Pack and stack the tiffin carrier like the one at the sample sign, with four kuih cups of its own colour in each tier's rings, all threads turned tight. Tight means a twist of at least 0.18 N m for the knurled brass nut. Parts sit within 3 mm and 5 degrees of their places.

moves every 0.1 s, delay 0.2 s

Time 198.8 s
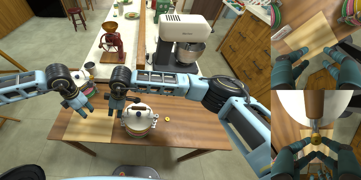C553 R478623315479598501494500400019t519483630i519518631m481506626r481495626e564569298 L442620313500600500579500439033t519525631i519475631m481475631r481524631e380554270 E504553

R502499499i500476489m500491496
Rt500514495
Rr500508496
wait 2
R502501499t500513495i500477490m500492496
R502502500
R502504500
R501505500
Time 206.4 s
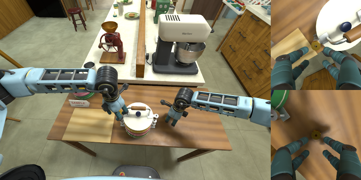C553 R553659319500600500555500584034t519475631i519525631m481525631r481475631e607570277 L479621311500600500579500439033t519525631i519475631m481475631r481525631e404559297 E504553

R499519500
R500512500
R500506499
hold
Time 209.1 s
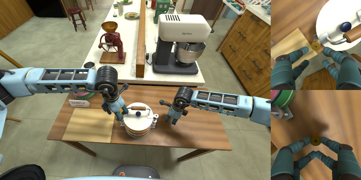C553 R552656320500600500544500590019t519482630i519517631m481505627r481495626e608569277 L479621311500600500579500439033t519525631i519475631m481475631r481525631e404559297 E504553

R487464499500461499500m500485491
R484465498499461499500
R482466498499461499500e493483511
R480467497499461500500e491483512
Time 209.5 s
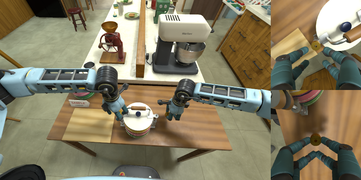C553 R549644319500600500504500600019t519482630i519517631m481505627r481495626e608564278 L479621311500600500579500439033t519525631i519475631m481475631r481525631e404559297 E504553

R479468496500461500500m500485492r500515492
R478468495500461500500
R476469494500462500500
R473470492500464500500
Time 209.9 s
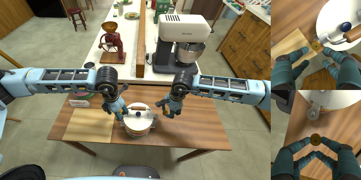C553 R543633319501600500461500592019t519482630i519517631m481505627r481495627e606559281 L479621311500600500579500439033t519525631i519475631m481475631r481525631e404559297 E504553

R473478491500470500500t500517493i500472486r500514492
R475491491500480500500m500486492
R481501492500489500500
R489504495
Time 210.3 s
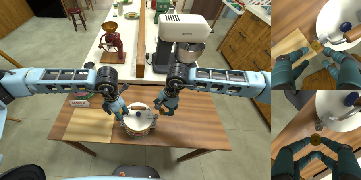C553 R534623317501600501427500568019t519482630i519517631m481506627r481495627e602555285 L479621311500600500579500439033t519525631i519475631m481475631r481525631e404559297 E504553

hold
hold
hold
hold
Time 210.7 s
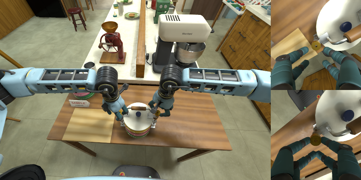C553 R530624315501600501421500561019t519482630i519517631m481506627r481495627e599555288 L479621311500600500579500439033t519525631i519475631m481475631r481525631e404559297 E504553

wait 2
R500501499499500500500
R500503499
R499505499
R500506499
R500506499
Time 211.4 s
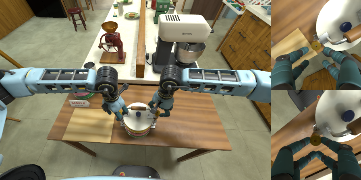C553 R529624315501600500421500561019t519482630i519517631m481506627r481495627e599555288 L479621311500600500579500439033t519525631i519475631m481475631r481525631e404559297 E504553

R500506499
hold
hold
hold
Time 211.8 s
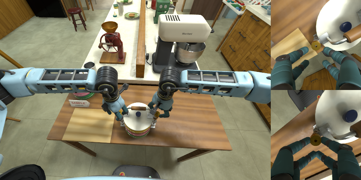C553 R529626315501600500421501561019t519482630i519517631m481506627r481495627e599556288 L479621311500600500579500439033t519525631i519475631m481475631r481525631e404559297 E504553

hold
R500502499 L500508499t500498499i500504499m500504499r500497499
R500504499501499501500 L499515499t500493498i500511497m500511497r500490497
L499519499t500497499i500505499m500505499r500496499
L500518499500499500500t500493498i500510497m500510497r500490497
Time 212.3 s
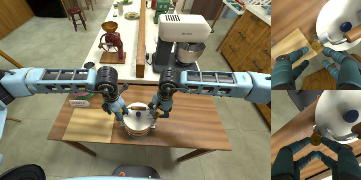C553 R529627315501600500421501561019t519482630i519517631m481506627r481495627e599557288 L479622311500600500579500439032t519525631i519476631m481476631r481524631e404559297 E504553

R500500499500500500500 L500512499t500503502i500495502m500495502r500504502
Lt500503502i500494502r500505502
Lt500504502i500494502m500493502
hold
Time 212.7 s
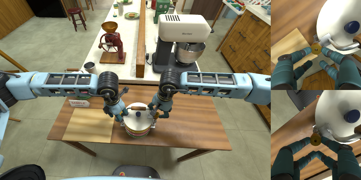C553 R529628316500600501420499560019t519482630i519517631m481506627r481495627e599557288 L479627311500600500580500439022t519520630i519482630m481484629r481516629e404562297 E504553

Li500499500
Lt500500499
Rt500516495i500473487m500487493r500513493 Lt500494500i500506500m500505500r500495500
Lt500494500
R500499499500501500500t500515495i500475488m500489494r500511494 L500499499500501500500m500505500r500495500
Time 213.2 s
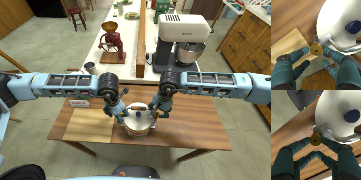C553 R529628316500600500420500560019t519482630i519517631m481506627r481495627e599557288 L479628311500600500580500440030t519523631i519477631m481477631r481523631e404562297 E504553

R501500499500503500500t500514495i500476489m500490495r500510495 L500499499500503500500t500497499i500504499m500504499r500496499
R502500497500511500500t500513496i500478491m500491496r500508496 L499500500500511500500t500489495i500516493m500515494r500485494
R503500496500525500500t500512496i500479491m500493496r500507496 L497500502500525500500t500482492i500527487m500524488r500476488
R504500493500542500500i500480492m500493497r500507497 L496500504500543500500t500482492i500527486m500522488r500478488
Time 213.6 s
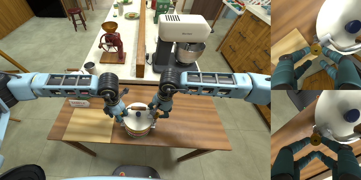C553 R529628316500600500422500562019t519482631i519517631m481506627r481495627e599557288 L479628311500600500578500438022t519519631i519481631m481483631r481517631e404562297 E504553

R505500490500559500500t500511496i500481492m500494497r500506497 L495499507500559500500t500482493i500527487m500514493r500485493
R504500488500569500500r500505497 L496499509500569500500m500512494r500488494
R502500487500575500500t500510497i500482493m500495498r500505498e505503496 L498499511500574500500t500483493i500526488
R500500486500577500500 L500499511500577500500m500511494r500489494
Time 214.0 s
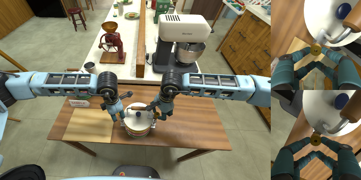C553 R531628314500600500451500587020t518482631i519518631m481506627r481494627e601558286 L477628312500600500548500412019t519517630i519482631m481494626r481505626e404561297 E504553

R497500487500577500500 L503499511500578499500t500484494i500525489m500511495r500490495e505490505
R495500488500575500500 L505499510500575499500i500524489m500510495
R493500489500571500500 L507499508500571500500t500485495i500524490
R494500492500555500500t500505499i500491497m500498499r500502499 L506499505501555500500t500492498i500512496m500505498r500495498
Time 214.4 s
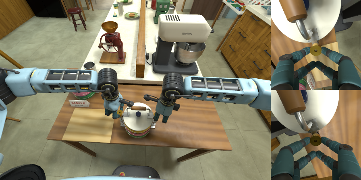C553 R531628310500600500544500590020t518482631i519518631m481506628r481494627e602560285 L477628316500600500456500410019t519517630i519482631m481494626r481505626e404559298 E504553

R496500495t500500499i500499500m500499500r500499500 Lt500499500i500499500m500500499r500500499
R499500498500506500500t500498500i500502500m500502500r500498500 L501499499500507500500t500502500i500498500m500498500r500502500
R502500500500485500500t500496500i500504500m500504500r500496500 L498499497500485500500t500504500i500496500m500496500r500504500
R504500503500465500500t500496500i500504500m500505500r500496500 L496499495500465500500
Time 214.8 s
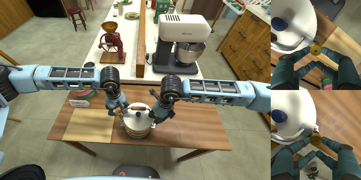C553 R529628308500600500585500552022t518481631i519519631m481507628r481493628e601562285 L479628318500600500414500448022t519519631i519480631m481493627r481507627e407557299 E504553

R506500506500447500500 L494500492500446500500
R506499508500433500500t500499500i500501500m500509502r500492502 L494500490500433500500m500492503r500509503
R504499510500426500500m500509503r500490503 L495500488500426500500m500490503r500511503
R502499511500424500500m500509503r500490503 L498500487500424500500m500490503r500510503
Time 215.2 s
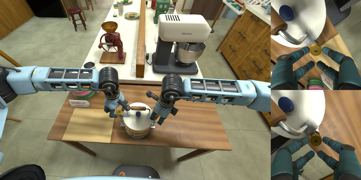C553 R530628309500600500557500582030t518477631i519523631m481512628r481489628e602561285 L478628317500600500443500418028t519522631i519478631m481490627r481510627e405557299 E504553

R500500511500423500500 L500500487500423500500t500501500m500493502r500507502e498504498
R497500511500423500500t500504501i500494500m500497501r500502501 L503499487500423500500t500495500i500505500m500501502r500499502
R495500510500424500500t500504500m500496500 L505499488500424500500t500495500r500497501
R495500507500439500500t500505500e492492507 L506499491500439500500i500505500
